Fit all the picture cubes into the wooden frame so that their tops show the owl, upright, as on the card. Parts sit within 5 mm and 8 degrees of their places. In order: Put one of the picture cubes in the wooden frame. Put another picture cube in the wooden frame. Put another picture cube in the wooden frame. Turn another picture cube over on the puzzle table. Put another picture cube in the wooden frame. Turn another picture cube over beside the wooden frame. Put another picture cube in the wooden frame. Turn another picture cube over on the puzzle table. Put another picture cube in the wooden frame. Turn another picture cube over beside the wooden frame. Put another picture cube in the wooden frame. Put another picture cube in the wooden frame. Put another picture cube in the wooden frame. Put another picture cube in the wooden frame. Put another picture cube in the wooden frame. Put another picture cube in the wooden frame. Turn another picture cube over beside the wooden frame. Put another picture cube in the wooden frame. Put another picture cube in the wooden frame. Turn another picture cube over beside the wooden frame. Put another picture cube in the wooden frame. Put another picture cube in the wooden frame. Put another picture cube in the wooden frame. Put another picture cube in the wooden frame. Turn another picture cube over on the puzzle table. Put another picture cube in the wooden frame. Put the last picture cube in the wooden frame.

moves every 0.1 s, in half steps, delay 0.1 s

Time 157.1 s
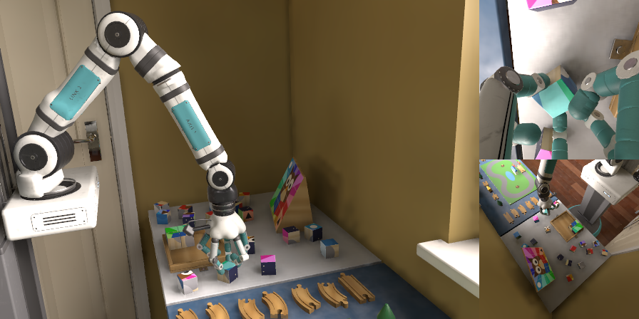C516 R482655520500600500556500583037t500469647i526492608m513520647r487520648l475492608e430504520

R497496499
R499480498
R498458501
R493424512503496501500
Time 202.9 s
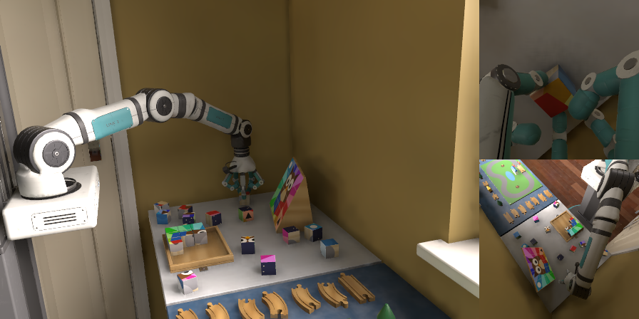C516 R493655658500600500502500600038t500467648i526492608m514520647r487520647l475492608e430555586

Rt500512496m497494498r501494500
Rt500512494m497492497r501492499
Rt500512493m497490496r502490497
hold
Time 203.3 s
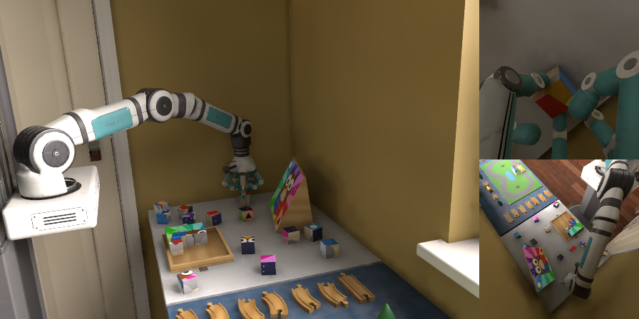C516 R493654658500600500502500600037t500469647i526492608m513520648r487520649l475492608e430555586

hold
R498480497
R497454495
R493420486500498500500
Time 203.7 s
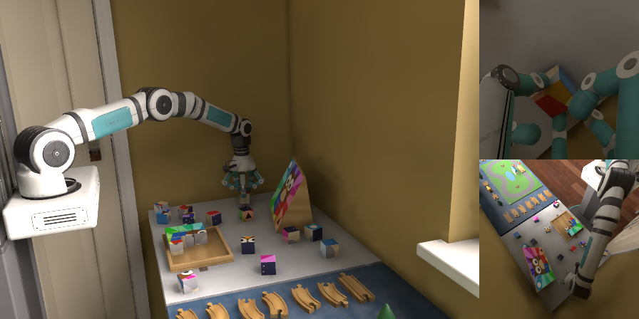C516 R493649658500600500502500600037t500469646i526492608m513520648r486520648l475492608e429552586

R487404473
R479422449502498499500
R467458428503498501500
R460482414504496502500
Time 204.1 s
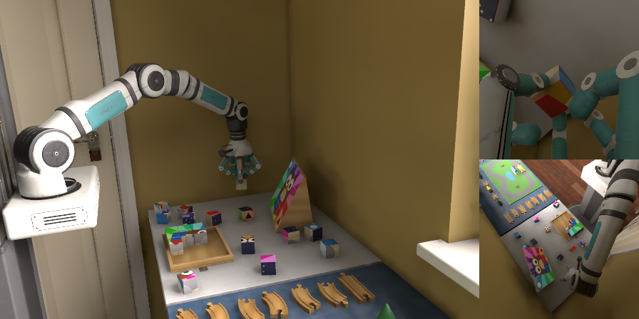C516 R489636648500600502501498600037t500469646i526492608m513520648r486520648l475492608e426530579

R459486405507494503500
R454488394509492503500
R448490381512490504500
R442492371512488504500
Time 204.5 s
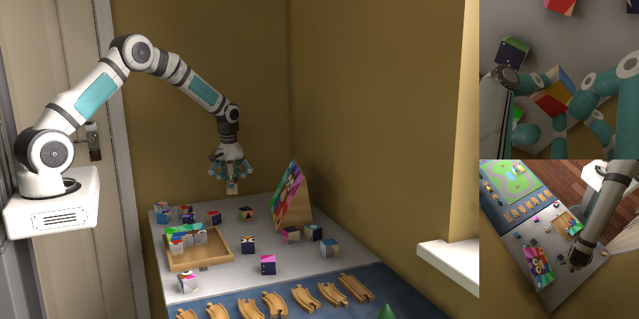C516 R480634627498600509495491599037t500469646i526492608m513520648r486520648l475492608e420511565

R440494365512488504500
R440496365514488503500
R441498366513488501500
R441498366513488501500
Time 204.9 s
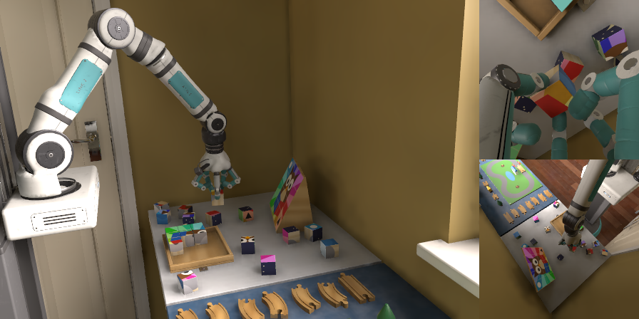C516 R468633599496598519487481597037t500469646i526492608m513520648r486520648l475492608e413497548

R441500366513488501500
R441502366514488503500
R439504367511488502500
R441508369510490501500
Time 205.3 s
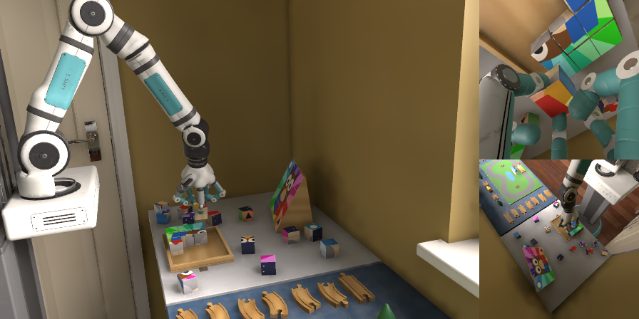C516 R456633571493596528480471593037t500469646i526492608m513520648r486520648l475492608e406489533

R443510373510492501500
R450512387506494501500
R465516420503494501500
R480520455
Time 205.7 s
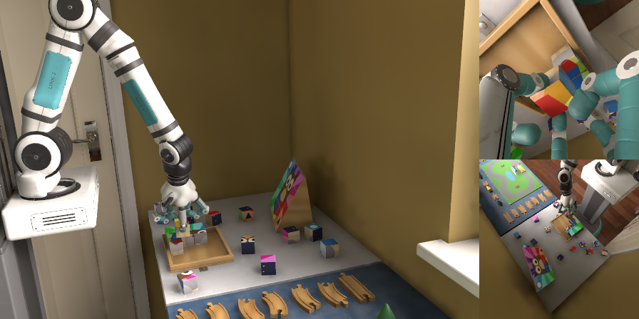C516 R446636548492594534476465591036t500469646i526492608m513520648r486520648l475492608e404487523

R492512481
hold
hold
R500500500498500501500
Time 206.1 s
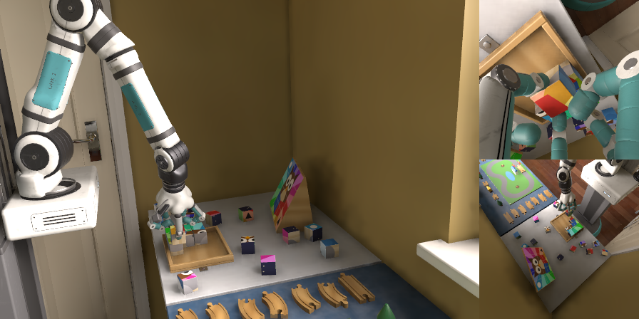C516 R445638546491594533475465590036t500469646i526492608m513520648r486520648l475492608e405488523

hold
R499502498502500499500
R497510495507500500500
R497522492513500501500
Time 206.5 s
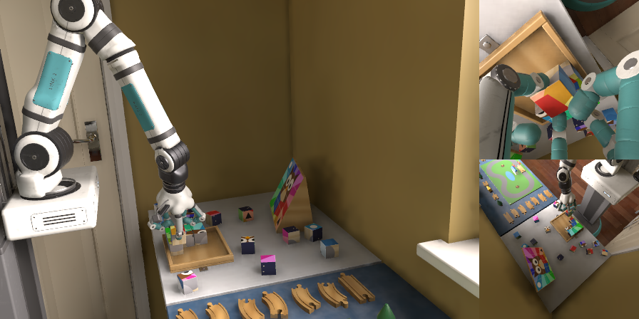C516 R445639546491593535475464590036t500469646i526492608m513520648r486520648l475492608e407489522

R497540492513500501500
R497548495510500501500
R497544499
R497532502
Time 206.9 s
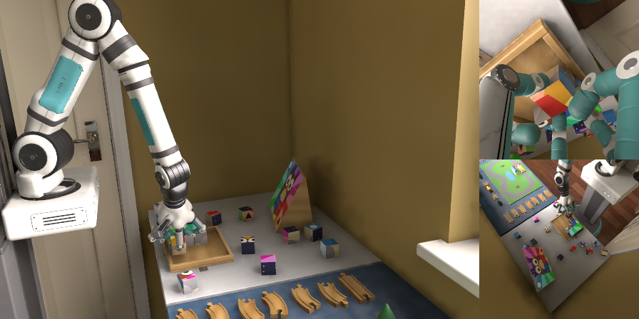C516 R445648545490590541475457587036t500469646i526492608m513520648r486520648l475492608e418495520

R493520504
R492510505
R493504504
R496502501
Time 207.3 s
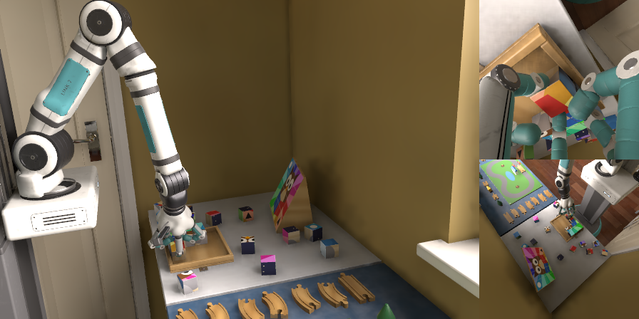C516 R444651546490591541475458587036t500469646i526492608m513520648r486520648l475492608e421497521

R497502499
hold
hold
Rt500496500m503502499r497503499
Rt500486500m506503499r496504499
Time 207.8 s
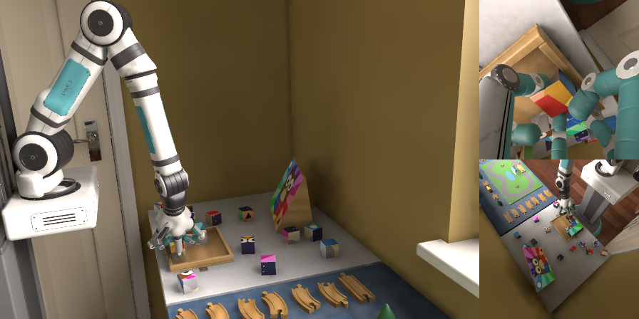C516 R443652547490591541475458587037t500469646i526492608m513520648r486520648l475492608e422497521

Rm507503499r495504499
Rt500486499r497503499
Rt500495500m499500500r500500499
Rt500500501m497499500r502499500
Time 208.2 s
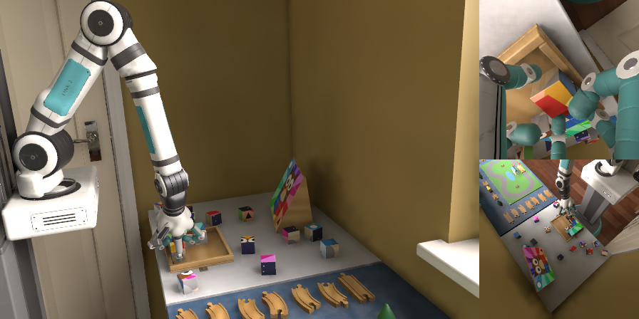C516 R443652547490591541475458587055t500453646i526492608m519523646r482523647l475492608e422497521

Rt500504501r502498500
hold
Rm499499500
hold
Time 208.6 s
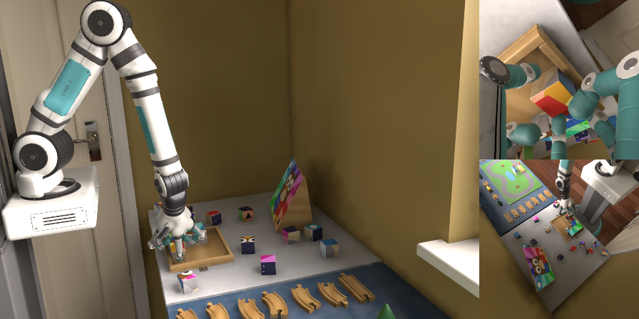C516 R443652547490591541475458587049t500456647i526492608m516522646r484522647l475492608e422497521

hold
hold
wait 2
R498500501
hold
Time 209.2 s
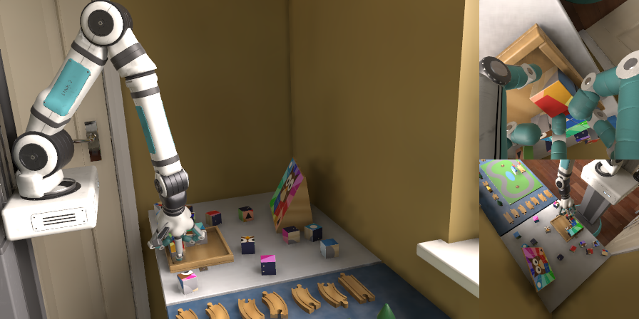C516 R443652547490591541475458587049t500456647i526492608m516522646r484522647l475492608e422497521

hold
hold
R498498501
R498496504
R496494508t500499500
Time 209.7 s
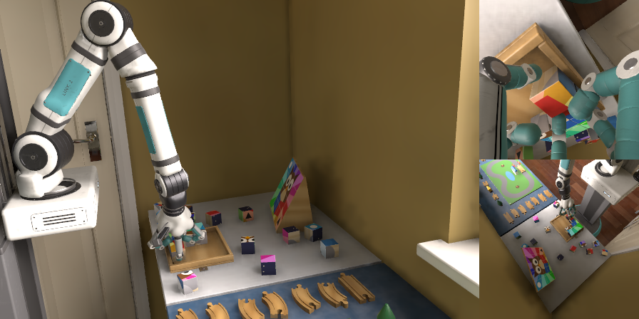C516 R443652547490591541475458587049t500456647i526492608m516522646r484522647l475492608e422497521

R495490510
R495466510t500498500
R494444516t500498500
R486440548499496498500t500498500
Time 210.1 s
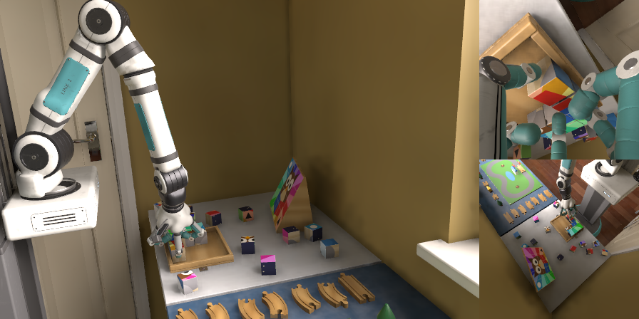C516 R443647550490591541475458587049t500455647i526492608m516521646r484522647l475492608e414492523

R477452585498490497500
R469470609495482496500
R467484617492478495500
R466492623491474494500
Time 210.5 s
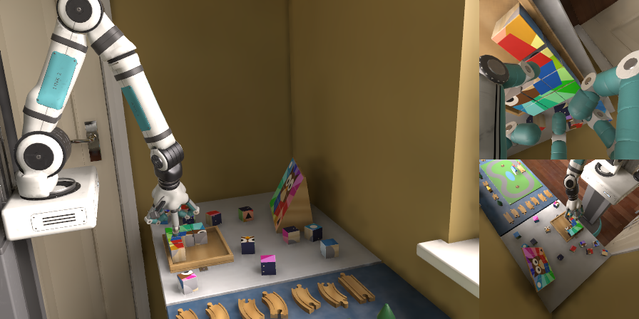C516 R437639568489592537466462586050t500454647i526492608m516521646r484521647l475492608e403488533

R464494624491472494500
R464498624491472494500
R465500626491472494500
R465502626492472496500
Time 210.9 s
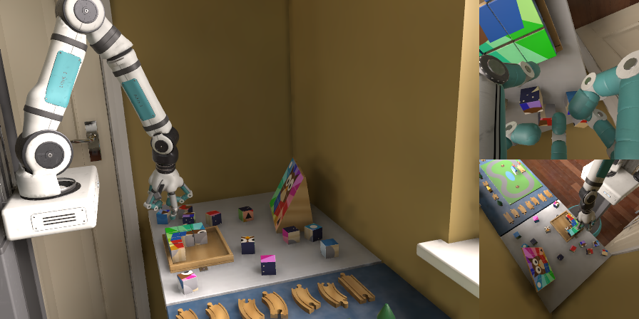C516 R429638594487595527448470580050t500453647i526492608m516521646r484521647l475492608e399490546

R465504626493472497500
R465508626493472497500
R465510626492472498500
R466512620494476499500
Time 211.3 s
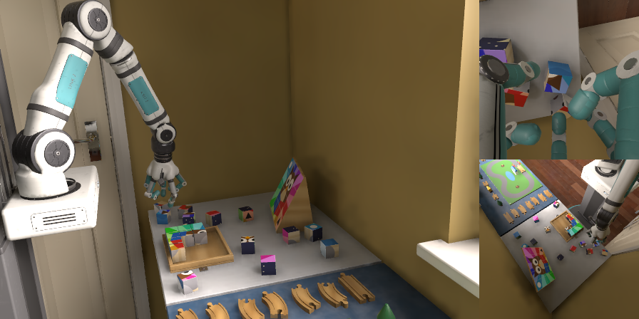C516 R422640621485597518432477569050t500453647i526492608m516521646r484521647l475492608e398496563

R468514612497482499500
R475518583
R484518549500496500500
R493510519
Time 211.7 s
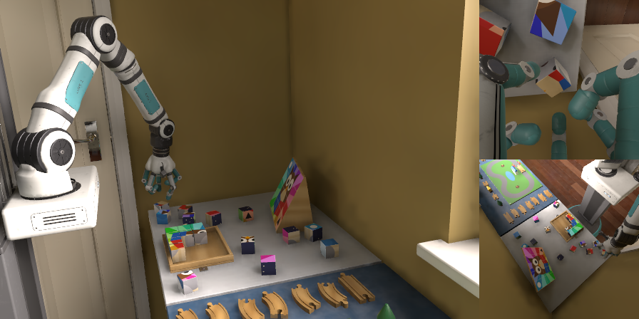C516 R415643641484598513425480562050t500453647i526492608m516521646r484521647l475492608e397504575

R498502504
hold
hold
hold
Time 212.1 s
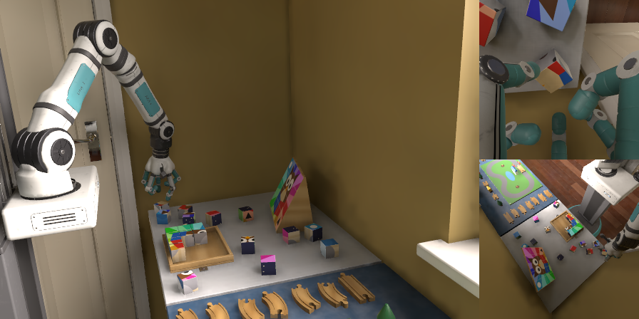C516 R415644643484598513424479562050t500453647i526492608m516521646r484521647l475492608e397505575

hold
R501498497
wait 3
R497508499
R496522501
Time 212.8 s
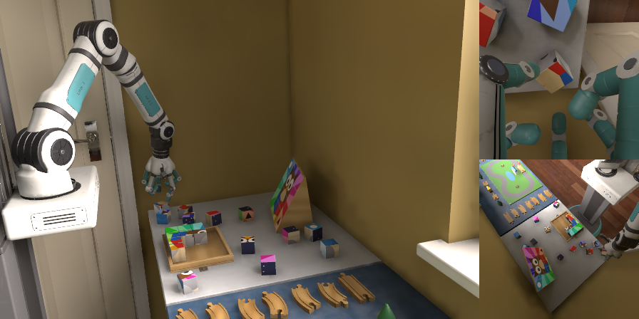C516 R415645643484598513424479562050t500453647i526492608m516521646r484521647l475492608e397505576

R493538500
R493544500500498500500
R494540502
R496528501
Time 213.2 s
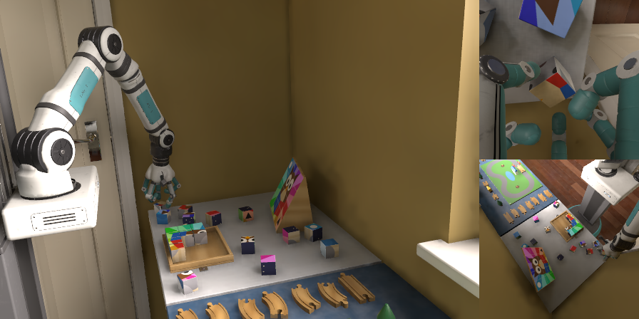C516 R414654644484598512424479561050t500453647i526492608m516521646r484521647l475492608e399510580

R496514498
hold
hold
R499498498t500510500m497497500r503497500
Rt500513500
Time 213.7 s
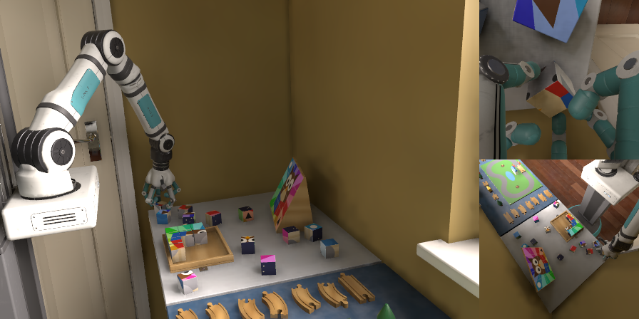C516 R414656644484598513424479561049t500455647i526492608m516521647r485521647l475492608e399511581

Rt500513500r502497500
Rt500508500
Rt500509500m499498500
Rt500512498m499496500r501497499
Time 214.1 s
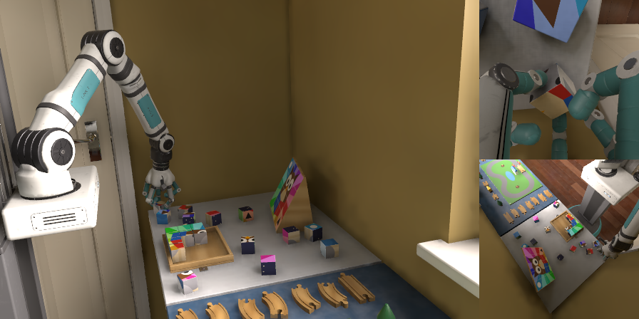C516 R414656644484598513424479561039t500466648i526492608m513520647r486520647l475492608e399511581

Rt500514497m499494499r502495498
Rt500515495m498491497r502492497
Rt500515493m498489495r502489496
Rt500514492m498487495r502486495
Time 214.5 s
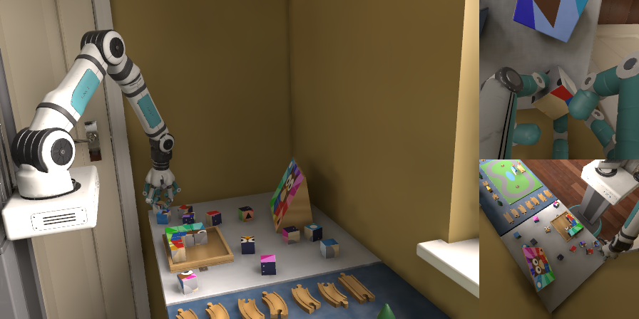C516 R414656644484598512424480561038t500469648i526492608m514521648r487521648l475492608e399511581

hold
hold
R499478498
R499456496
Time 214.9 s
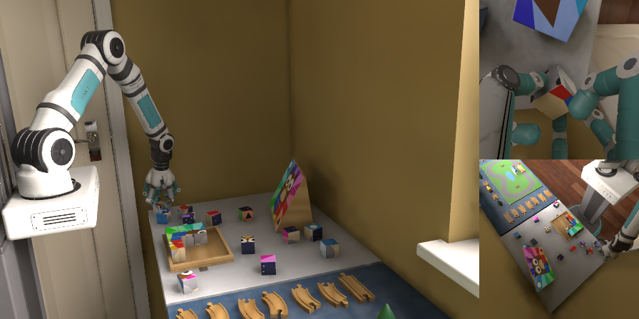C516 R414655644484598512424479561037t500468647i526492608m514519648r487519647l475492608e399511581

R505422485502502499500
R511404466503504501500
R531420430506510501500
R545456394509518503500
